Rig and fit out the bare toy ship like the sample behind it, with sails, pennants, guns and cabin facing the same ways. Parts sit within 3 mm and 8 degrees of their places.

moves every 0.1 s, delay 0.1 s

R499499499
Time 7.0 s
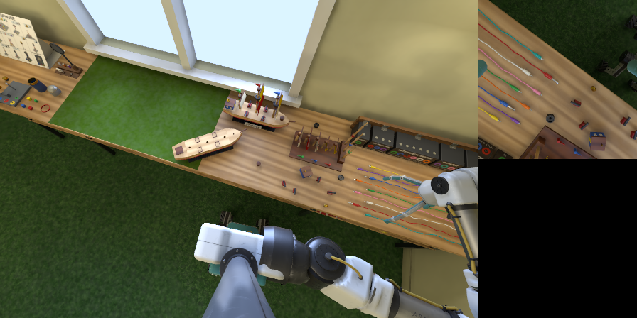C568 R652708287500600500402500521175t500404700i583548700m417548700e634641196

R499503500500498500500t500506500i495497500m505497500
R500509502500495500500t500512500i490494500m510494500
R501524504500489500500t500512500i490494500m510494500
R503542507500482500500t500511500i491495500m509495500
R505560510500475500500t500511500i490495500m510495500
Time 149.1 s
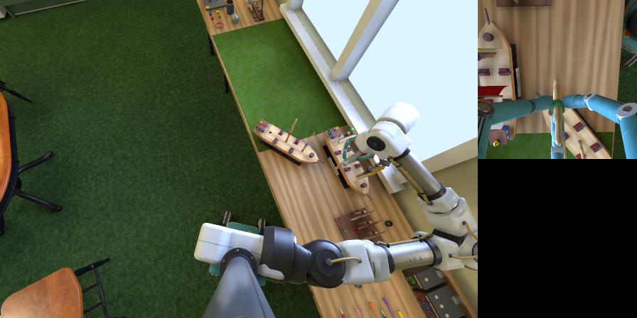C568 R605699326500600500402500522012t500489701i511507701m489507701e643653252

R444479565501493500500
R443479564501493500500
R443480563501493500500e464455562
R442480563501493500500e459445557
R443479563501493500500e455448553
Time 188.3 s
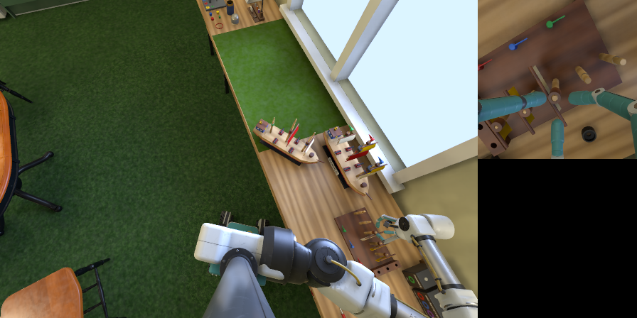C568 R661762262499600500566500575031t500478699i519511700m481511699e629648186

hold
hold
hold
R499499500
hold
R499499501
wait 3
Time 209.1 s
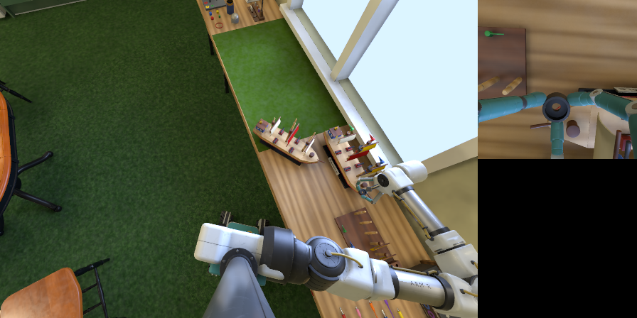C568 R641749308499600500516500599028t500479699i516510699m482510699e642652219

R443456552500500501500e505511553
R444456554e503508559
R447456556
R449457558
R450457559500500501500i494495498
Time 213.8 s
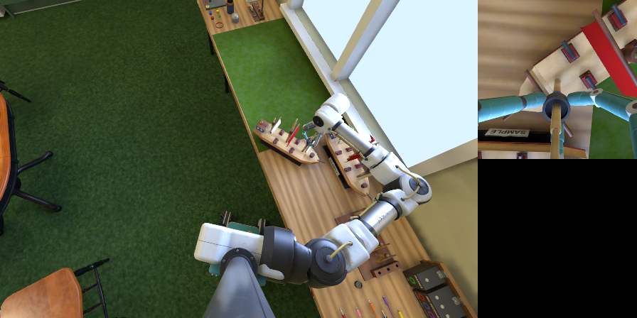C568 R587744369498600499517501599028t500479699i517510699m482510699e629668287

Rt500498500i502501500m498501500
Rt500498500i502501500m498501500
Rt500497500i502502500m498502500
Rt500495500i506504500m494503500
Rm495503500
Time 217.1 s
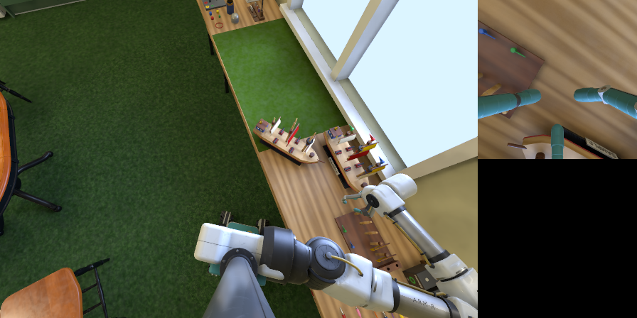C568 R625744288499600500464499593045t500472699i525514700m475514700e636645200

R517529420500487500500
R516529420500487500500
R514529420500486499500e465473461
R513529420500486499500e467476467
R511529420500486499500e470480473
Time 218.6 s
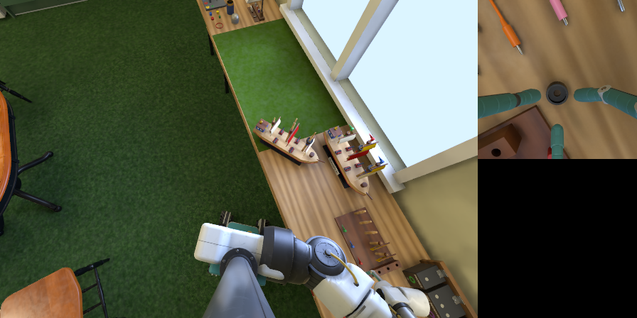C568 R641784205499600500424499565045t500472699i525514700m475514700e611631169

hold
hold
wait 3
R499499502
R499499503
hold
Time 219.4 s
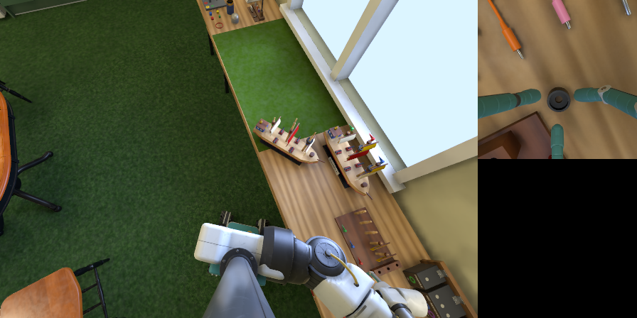C568 R641786203500600500423500564045t500472699i525514700m475514700e612632169

hold
hold
R498507502
R497515503e508517503
R497522503e510523504
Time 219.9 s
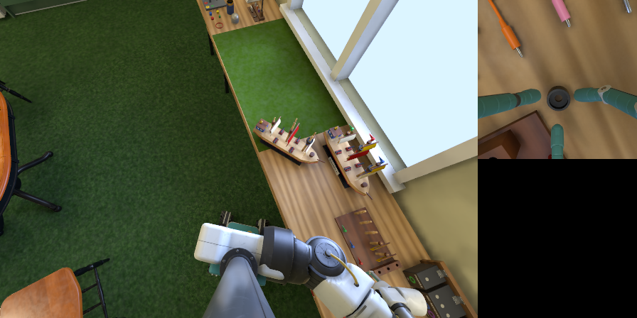C568 R641786204500600500423500564045t500472699i525514700m475514700e612633169

R498522502e508523502
R499516501
R499508501500500500500
hold
R499500501
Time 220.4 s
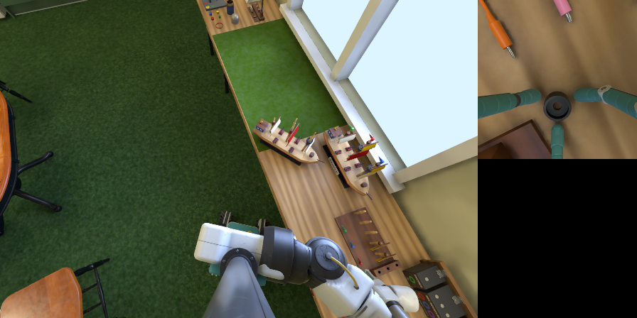C568 R641794204500600500423500564045t500472699i525514700m475514700e614640169

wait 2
Rt500504501i496498500m505497500
hold
Rt500504500i496498500
Rt500505500i496497500m504498500
Rt500505499i496497499m504497499
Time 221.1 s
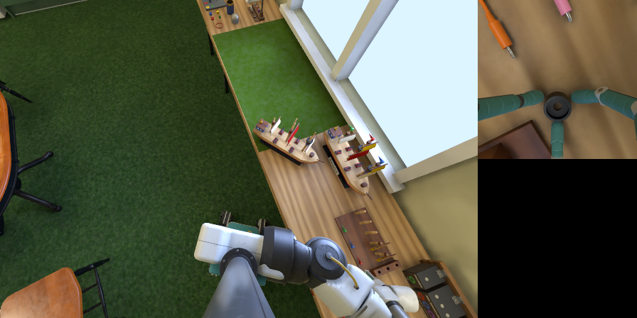C568 R641795204500600500423500564036t500475700i521512699m480512700e614641169

Rt500506498i493496498m507496498
Rt500501500i499499500m502499500
Rt500505499i494497498m506497498
Rm507496498
Ri493496498
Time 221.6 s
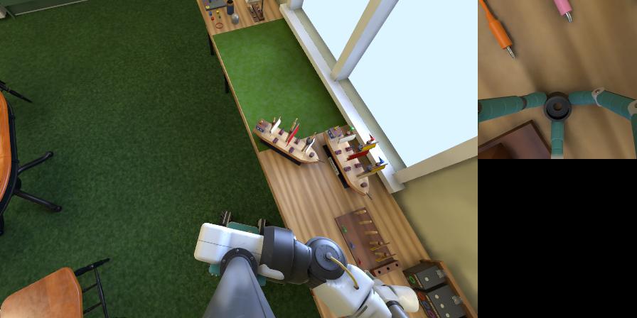C568 R641795204500600500423500564029t500479699i519510699m483510699e614641169

hold
hold
R498490504
R498480509i494497499
R497467525
R495458542i495497499m506497499e502478507
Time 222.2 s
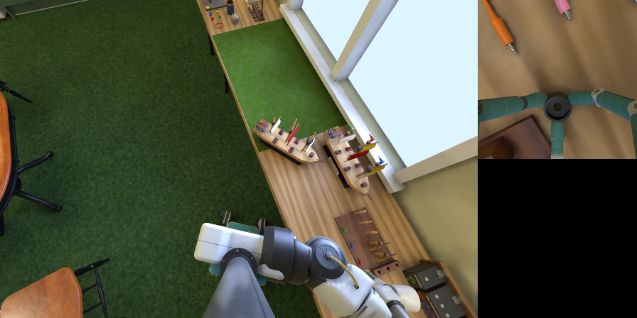C568 R641791205500600500423500564027t500480699i518510699m483510699e613639169

R494454559t500504499m505497499e505483509
R493454569t500503499i496497499m504498499e508490510
R493457575i497498499m503498499e515497516
R493460577t500502500i498499499e519503518
R493462579501500500500t500501500m502499499e523508523
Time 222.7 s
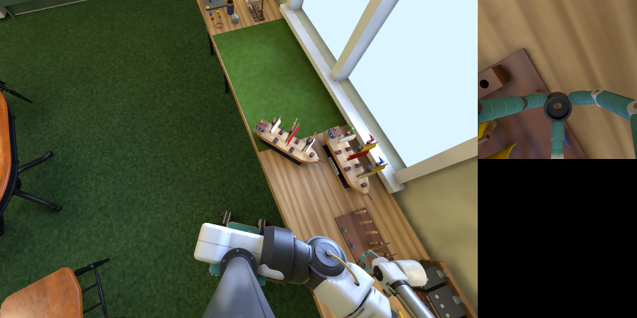C568 R639774229500600500423500564028t500480699i518510699m483510700e615632172

R492463580t500502500i497498499m503498499e526511527
R492464580e528516530
R491465580e530520535
R489466580e531523539
R487466579500500499500t500502499i498499499m502499499e531525543
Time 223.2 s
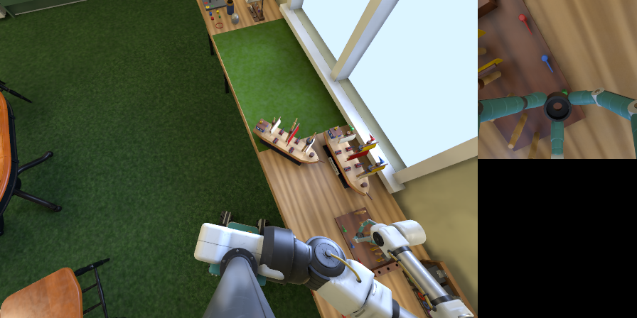C568 R636760261500600500423500564028t500480700i518510699m483510699e625637182

R484465579
R481464578t500501500i498499500
R478464577t500503499i495497499m505497499
R475464575t500505499i493496498m507496498
R471464574
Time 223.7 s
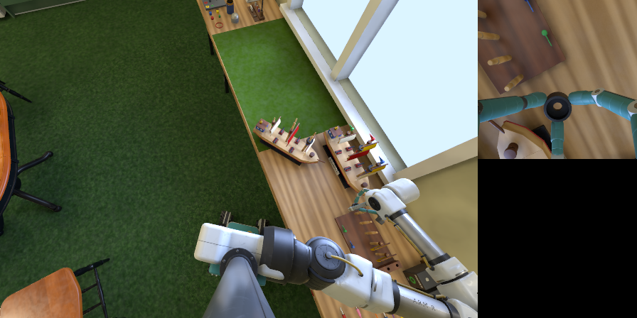C568 R630746291501600500423501564028t500480699i518510699m483510699e637646201

R468464573t500504499i495497498m505497498
R465464572m505497499
R462464570t500503499i496497499m504498499e509514574
R459464568501500499500e504508575
R456464566
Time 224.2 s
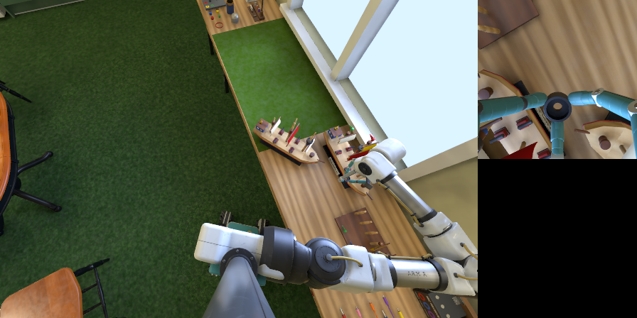C568 R617732320501600500423500564028t500480699i518510699m483510699e644655230

R454465564m505497498
R451465563t500504499i495497498
R449465562i494497498
R447465561
R446466560501500500500t500505499i493497498m506496498
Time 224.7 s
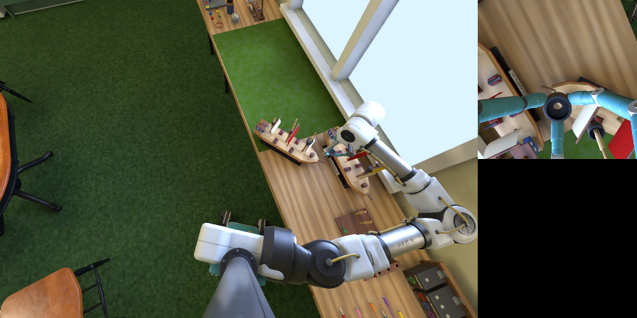C568 R601720344502600500423501564028t500480699i518510699m483510699e641656262

R445467560i494496498
R445470560
R445472560e458486567
R446478559
R449484555501500499500
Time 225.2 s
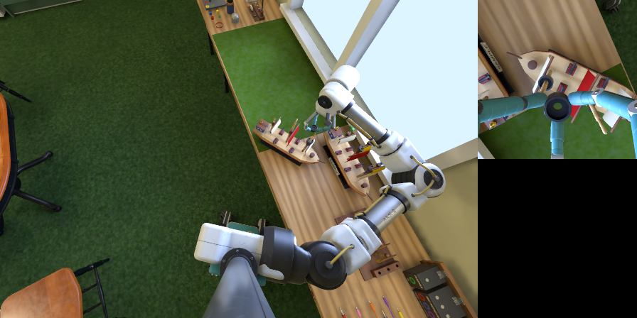C568 R580708368501600501423501564027t500480699i518510699m483510699e627653291

R460496543
R472505528t500504499i495497499m505497499
R486508514
hold
Rt500503499
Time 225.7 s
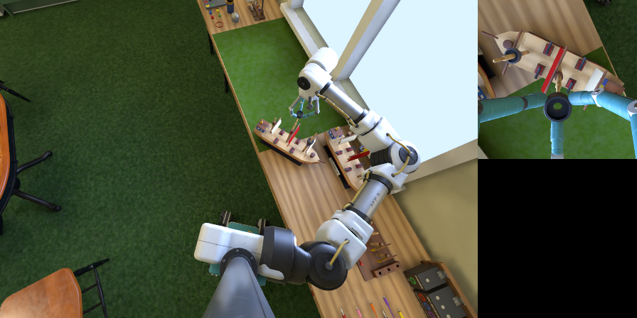C569 R566706384502600501423501564028t500480699i518510699m483510699e614650307

Ri496497499m504498499
R498499499t500502499i496498499
hold
Rt500503500i496497499
Rt500505499i494496498m506497498
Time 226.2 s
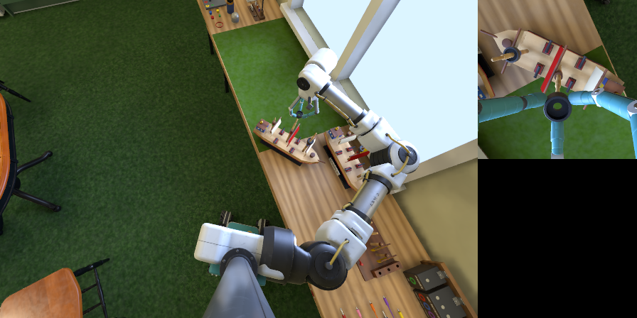C569 R566707384502600501423501564028t500480699i518510699m483510699e613651307

R498499497i493496498
Rt500504499i494497498m505497498
R498499497t500503500i496498499m504497499
Rt500502500m503498499
Ri497498499
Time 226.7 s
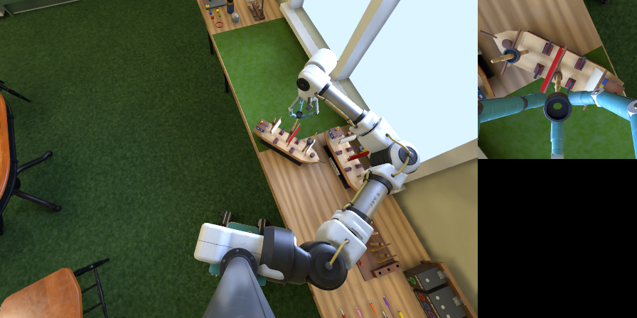C568 R566707384502600502423501564028t500480700i518510699m483510699e613651307

Rt500502499m503499499
Rt500501499i498499499m502499499
R499500499499500500500i499499500m501499500
R499505499498500501500i498498499m502499499
R500511499497500501500t500505499i494496498m506497498
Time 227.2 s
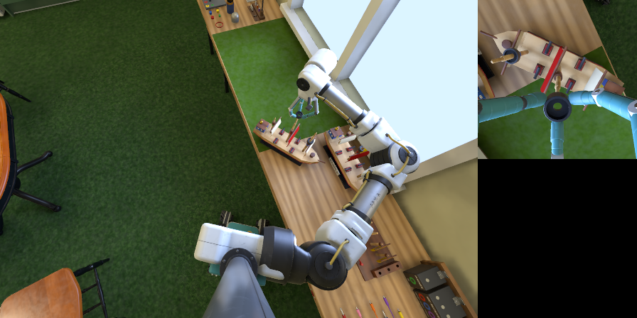C568 R566707384502600501423501564029t500479699i519510699m482510699e613651307

R500515499496500501500i493496498m507496498
R500516500497500501500
R499515500t500505499
R499518499
R498524499
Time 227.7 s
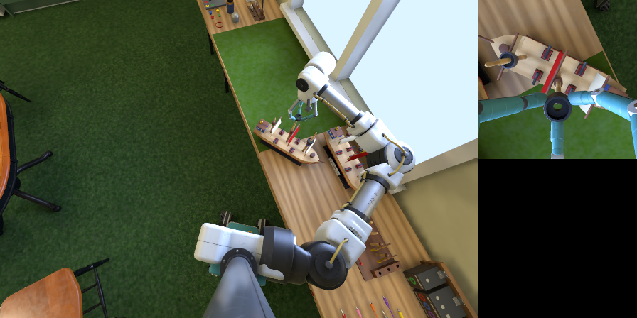C569 R566713384500600497423502564027t500480699i518510699m483510699e613653308

R498531499t500504499m505497499e502514497
R499535499t500503499i495497499e501515498
R499537499m504497499e501515498
R499538499i496497499m504498499
R498537499t500502500i496498499
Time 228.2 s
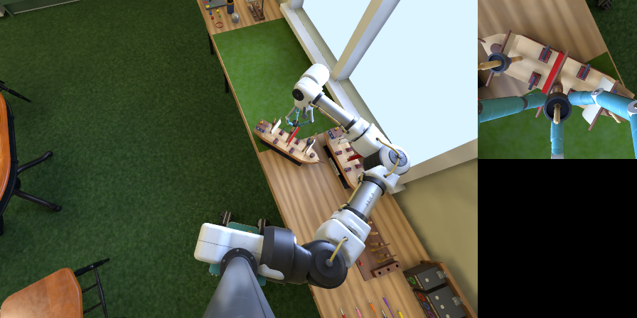C569 R566727384500600497423502564028t500480699i518510699m483510699e613659308

R498533499
R498528499i497498499m503498499
R498520499
R499513499t500502499i498499499m502499499
Rt500501499
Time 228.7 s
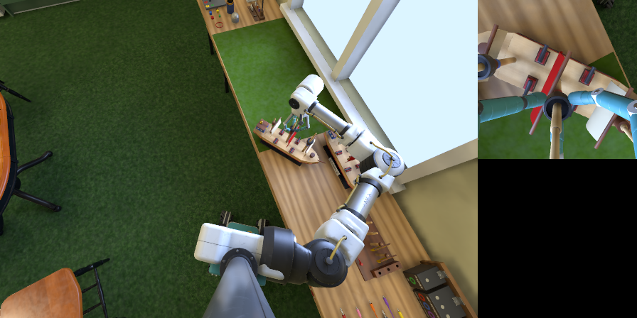C569 R566739384500600497423502564028t500479700i518510699m483510699e613665307

Ri499499500m501500500
Rt500503499i496498499m504498499
Rt500505499i494496498m506496498
Rt500505499i493496498m507496498
Rt500504499i494496498m506497498
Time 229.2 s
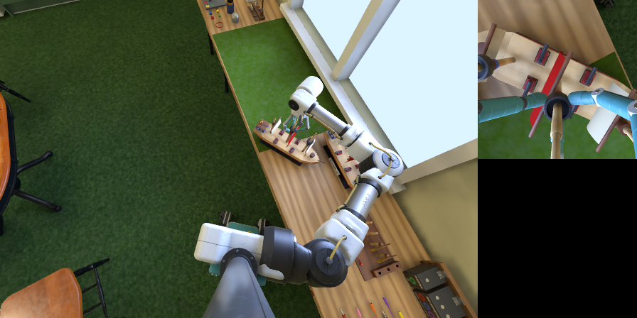C569 R566740384500600497423502564028t500480699i518510699m483510699e613666307

Rt500501500i498499500m502499500
Rt500499500i501500500m499500500
Rt500498500i501501500m499501500
Rt500498500i502501500m498501500
Rt500498500i502502500m498502500
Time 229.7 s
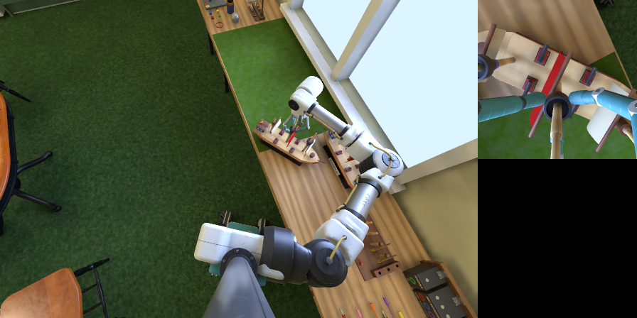C569 R566740384500600497423502564031t500478699i519511699m482511699e613666307

Rt500496500i504502500m495503500
Rt500496500i503502500
Rt500497500
Rt500498500i501501500
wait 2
R498498499
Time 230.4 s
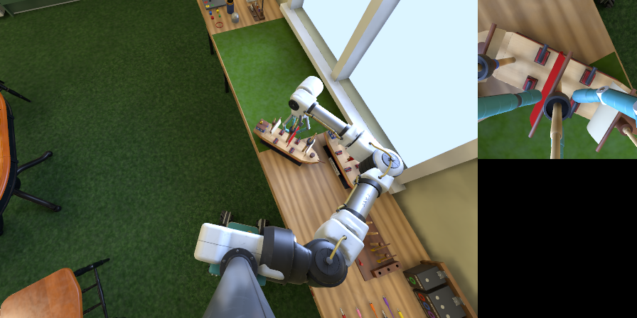C569 R566740384500600497423502564041t500473699i523513699m477514699e613666307

R498491499
R498480499
R499460500
R499441500
R499432499e500467504
R500432498
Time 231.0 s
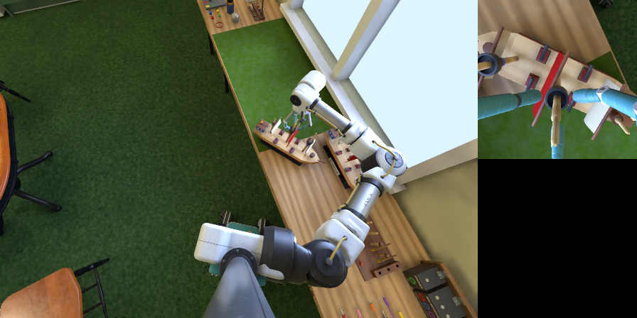C569 R566733384500600497423502564042t500473699i523514699m477514699e613662307

R507446487499501500500
R516462474499502500500
R529481457500504500500
R539495443500506500500
R545505433500507500500
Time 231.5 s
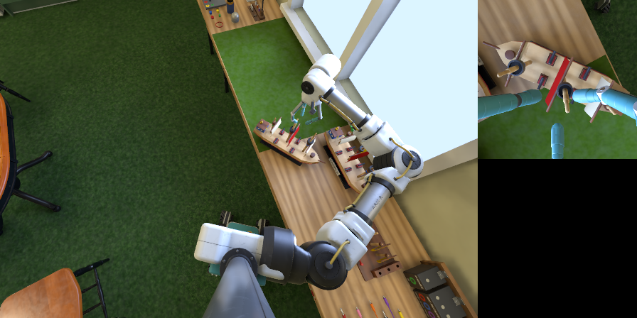C569 R569711380500600497424502565042t500473699i523514699m477514699e618652303

R547511429500507500500
R547516429500507500500e543506424
R547518429500507500500e538502420
R546519430499508500500
R546520430499508500500
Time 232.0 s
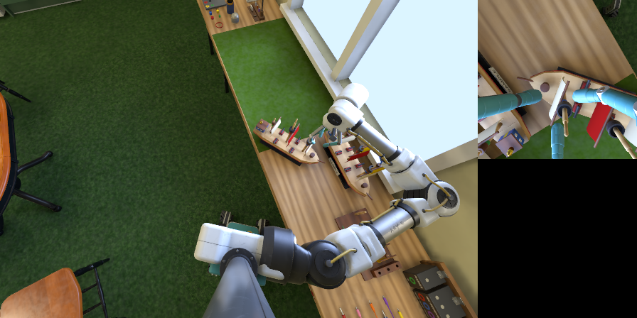C568 R587714354500600498430501572042t500473699i523514699m477514699e636655275

R546521430499508500500
R546522430500507499500
R546522430500507499500
R546522430500507499500
R546522431500507500500
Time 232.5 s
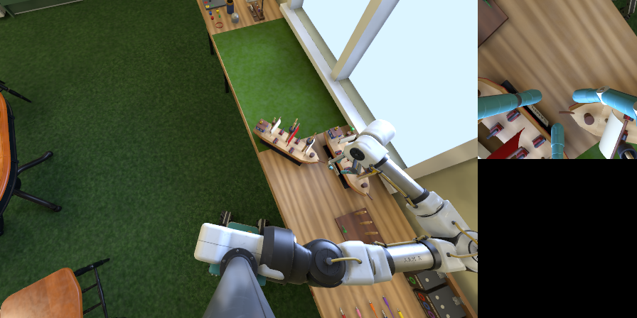C568 R608724324500600498439501579042t500473699i523514699m477514699e644655241

R546522431500507500500
R546522431500507500500
R546522430500507500500e477481423
R546522430500507499500e474482429
R546522430500508499500e471483435
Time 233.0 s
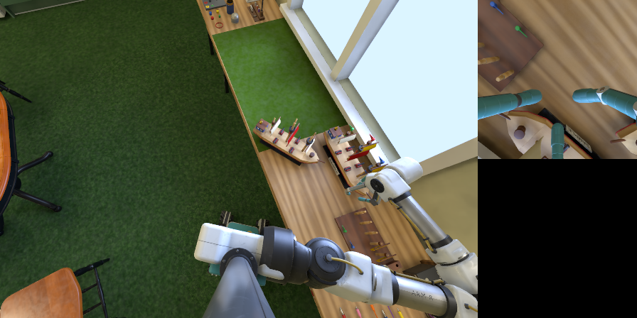C568 R627733298499600499447501585042t500473699i523514699m477514699e639649208

R546523431500508499500e470483441
R546525431500508500500e471485451
R546525431500507500500e472485458
R546526431500507500500e474487464
R546528432500507499500e477490470
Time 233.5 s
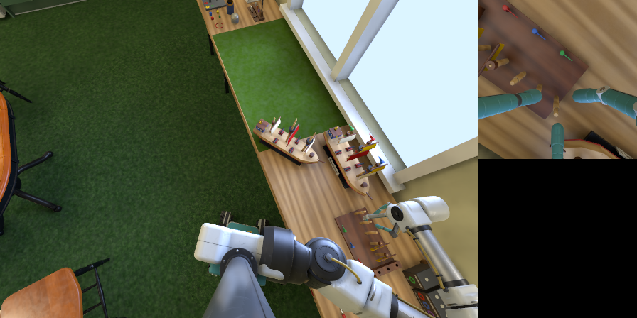C568 R646744271499600499456500590042t500473699i523514699m477514699e628642185

R545529433500507499500e481495476
R543533436500507499500e487499484
R541536439500506499500e493502491
R532535452500505499500e499505498
R522530467e503507502
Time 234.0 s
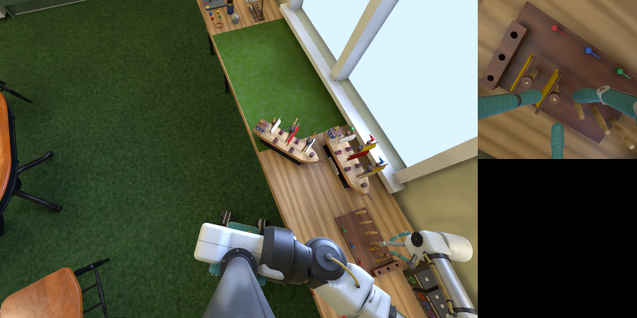C568 R664756245499600500465500594042t500473699i523514699m477514699e620640176

R511520483
R504510493
hold
hold
hold
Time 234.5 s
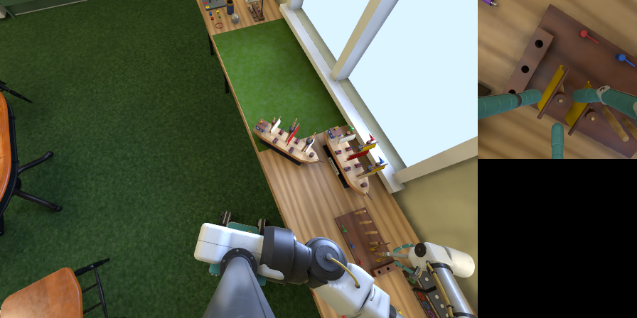C568 R670765236500600500467500595042t500473699i523514699m477514699e620641176

hold
hold
R499499501
R499499503
hold
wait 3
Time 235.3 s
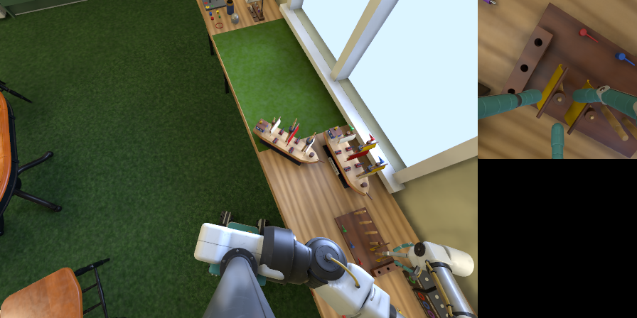C568 R670765237500600500467500595042t500473699i523514699m477514699e621641176

R499507500500501500500t500503500i497498500m503498500
R498516500i496498499m504497499
R498523500t500505499i493496498m507496498
R498524500t500500501i499500500m501500500
R499517500t500504499i495497499m504497499
Rt500499501i503501502m497501502
